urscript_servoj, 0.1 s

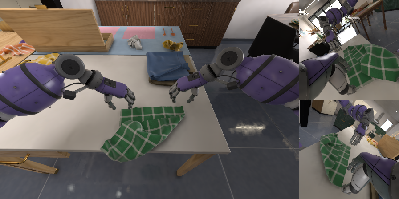R joints 89 50 -61 96 100 -68 -51, 503 -141 860, 1 4 -100, 7 100 4, 49, tips 15 15 125, 21 79 126, 4 78 126, -12 79 122. L joints 82 51 -54 108 92 -69 -37, 465 115 865, 0 -3 -100, -12 99 -3, 49, tips 14 -15 124, 21 -79 125, 4 -79 125, -12 -79 122. Torso joints 373. Base. Head 0 50. Camera 180 0 1248, 64 0 -77, 0 -100 0
servoj([1.5573, 0.8783, -1.0722, 1.6721, 1.7499, -1.1944, -0.8824]) # right
rq_move(126) # right
set_thumb([0.015, 0.015, 0.125]) # right
set_index([0.021, 0.079, 0.126]) # right
set_middle([0.004, 0.078, 0.126]) # right
set_ring([-0.012, 0.079, 0.122]) # right
servoj([1.4232, 0.8817, -0.9386, 1.8836, 1.5986, -1.2123, -0.6531]) # left
rq_move(126) # left
set_thumb([0.014, -0.015, 0.124]) # left
set_index([0.021, -0.079, 0.125]) # left
set_middle([0.004, -0.079, 0.125]) # left
set_ring([-0.012, -0.079, 0.122]) # left
set_torso([0.373])
set_base([0.000, 0.000, 0.0000])
set_head([-0.0015, 0.8721])

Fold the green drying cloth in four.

servoj([1.5450, 0.8423, -1.0849, 1.6550, 1.7430, -1.1989, -0.9234]) # right
rq_move(125) # right
set_ring([-0.012, 0.080, 0.122]) # right
servoj([1.4187, 0.8318, -0.9580, 1.8337, 1.5748, -1.2047, -0.6941]) # left
rq_move(127) # left
set_thumb([0.015, -0.015, 0.124]) # left
set_head([0.0004, 0.8694])
